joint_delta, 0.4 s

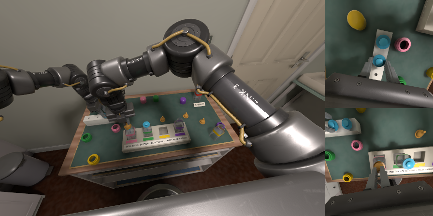R joints 108 -19 -107 83 -69 14 4, 459 126 183, 10 2 -99, 16 -99 0, 9. L joints 100 29 -124 74 -59 20 -133, 617 297 96, 0 -11 -99, -100 2 0, 34. Torso joints 754. Base. Camera 129 -11 638, 66 -9 -75, -14 -99 0

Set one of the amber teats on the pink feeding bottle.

R496500497499502497499498 L497500500498502499499500 B500500500
